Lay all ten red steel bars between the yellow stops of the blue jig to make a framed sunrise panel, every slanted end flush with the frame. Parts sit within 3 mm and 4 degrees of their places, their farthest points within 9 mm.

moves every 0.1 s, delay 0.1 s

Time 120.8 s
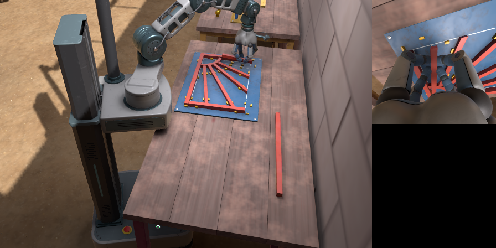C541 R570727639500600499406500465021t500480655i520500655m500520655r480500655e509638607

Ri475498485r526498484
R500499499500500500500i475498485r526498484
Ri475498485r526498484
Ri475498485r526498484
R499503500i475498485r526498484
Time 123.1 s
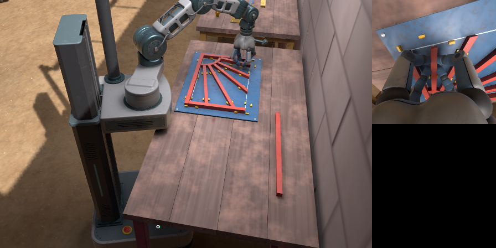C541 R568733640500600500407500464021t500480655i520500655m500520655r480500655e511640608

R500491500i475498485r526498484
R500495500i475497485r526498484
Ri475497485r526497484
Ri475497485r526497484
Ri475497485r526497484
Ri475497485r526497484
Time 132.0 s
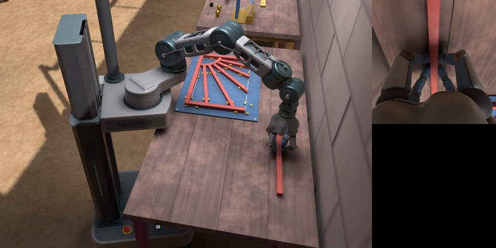C541 R588738495500600500442500582028t500476656i523500656m500523656r477500656e534644533

Rt500514493i475500485m500476486r523500487
Rm500476486r523500487
hold
hold
R500498500
hold
R500498500
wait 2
R500494500
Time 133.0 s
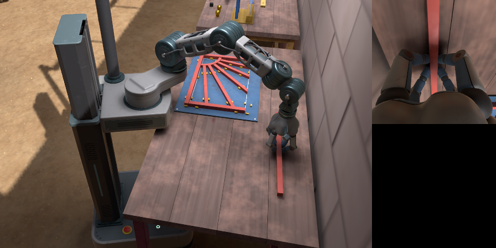C541 R588738495500600500442500582027t500477655i522500656m500523655r477500655e534644533

R499490500
R499483500
R499478502t500515493i473499483m500473484r526499485
R500475509t500518491i469499480m500470481r529499482
R498477519t500520489i465499476m500466477r533499478
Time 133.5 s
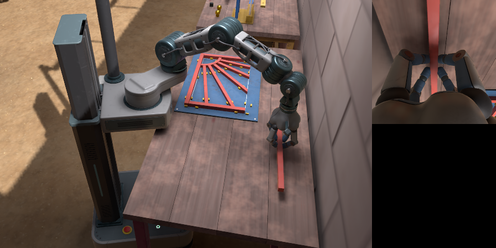C541 R588729497500600500442500582026t500477655i522500656m500522655r478500655e532639535

R496480531t500521488i464499474m500465475r535499476
R495484541i464499474r534499476e488489527
R495487549i464499474r534499476e485491532
R494489553e484490533
R493491555e485488532
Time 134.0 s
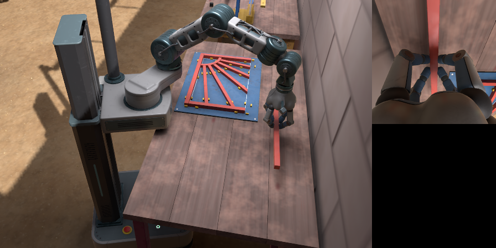C541 R586722518500600500442500582026t500477654i522500655m500522655r478500655e525633549

R493493555i464499475m500465476r534499477
R494494556i464499475r534499477
R493495557500501501500i464499475r534499477
R493497556i464499475r534499477
R494498555i464499475r534499477
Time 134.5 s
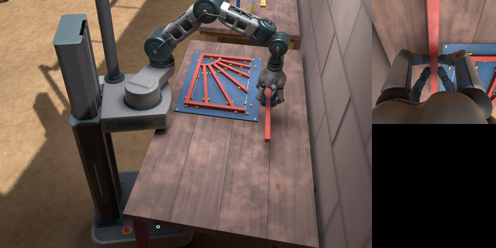C541 R582719545500600500443500582026t500477654i522500655m500522655r478500655e518628562

R494500556i464499475r534498477
R493501556i464498475r534498477e488502526
R493503556i464498475r534498477e490502525
R493504555i464498475r534498477e492502524
R494505555i464498475r534498477e494503524
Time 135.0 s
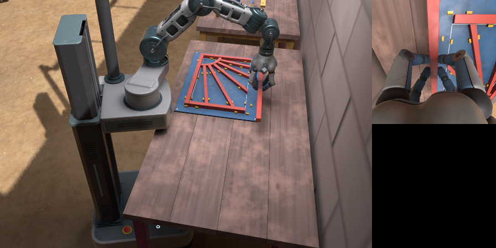C541 R579720574500600500443500582026t500477654i522500655m500522655r478500655e513628576

R494507554i464498475r534498477
R495508549i464498475r534498477
R495510541t500520489i464498474r534498477
R496510530i464498474r534498476
R497508520i464498474r534498476
